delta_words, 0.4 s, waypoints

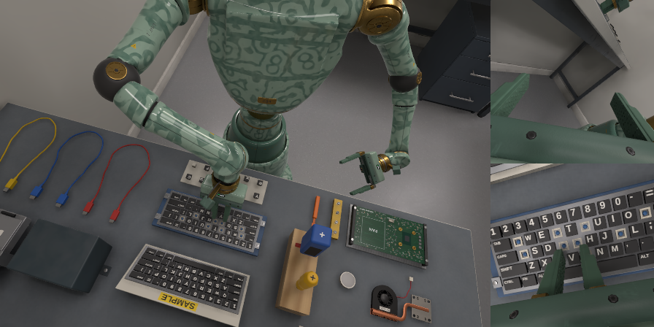R -18 775 270, -9 94 -33, -96 0 27, 21. L 435 911 471, -92 9 -39, -38 -51 77, 110. Base. Camera 1658, 6 87 49, 100 -7 0

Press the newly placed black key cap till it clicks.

R up 6 L right 0 B500500500
